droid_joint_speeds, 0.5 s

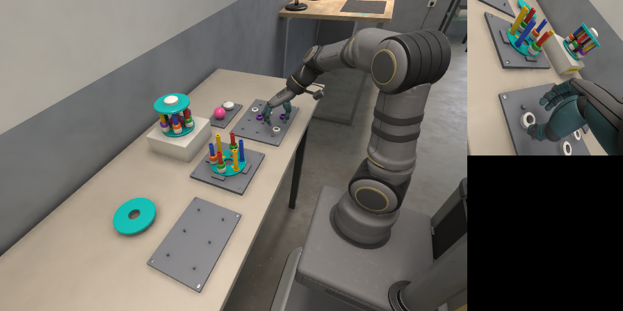R joints 13 4 -39 115 44 63 -101, 362 -200 55, 0 0 -100, 88 48 0, 36, tips 13 15 105, 18 63 105, 3 64 106. Torso joints 434. Base. Camera 163 454 545, 36 -63 -68, -90 -44 -7

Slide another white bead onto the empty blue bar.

[0.01, 0.04, 0.00, 0.05, 0.05, -0.05, -0.07, 0.56, 0.000, 0.002, 0.000, -0.001, -0.002, 0.000, 0.000, -0.003, -0.001, 0.000, 0.000, 0.000, 0.000]
